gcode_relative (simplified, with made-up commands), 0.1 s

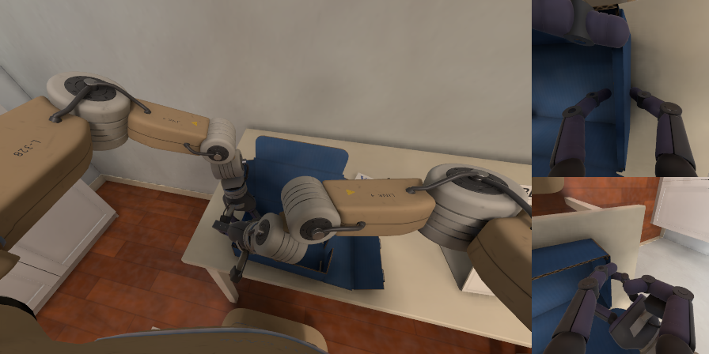R 317 157 886, 26 55 -79, 3 82 58, 8, tips 0 -13 152, 0 11 108. L 385 141 816, -15 -17 -97, 4 98 -17, 26, tips 0 21 146, 0 -21 146. Base. Camera 119 20 1371, 65 15 -75, 22 -98 0

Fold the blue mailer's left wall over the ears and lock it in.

T1 G91 G1 X-0.2 Y0.6 Z6.9 A0.0 B0.0 C0.0 S28.3
T2 G91 G1 X0.1 Y-0.3 Z0.0 A0.0 B0.0 C0.0 S23.8
